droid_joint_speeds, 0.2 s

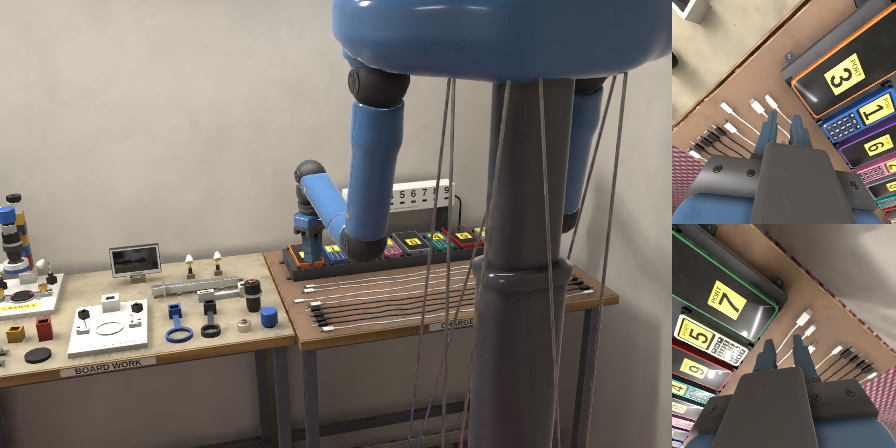R joints 20 10 100 0 -110 23, 463 -354 907, 0 0 -100, -69 -73 0, 26. L joints 9 6 104 0 -109 33, 464 277 901, 1 0 -100, 67 -74 0, 21. Torso joints 744. Base. Camera -1217 629 1608, 91 -23 -34, -25 -97 -3

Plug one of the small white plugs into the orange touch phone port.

[0.05, -0.02, 0.02, 0.00, 0.00, 0.63, 0.72, 0.03, -0.03, 0.01, 0.00, 0.02, 0.66, 0.77, 0.000, 0.000, 0.000, 0.00]
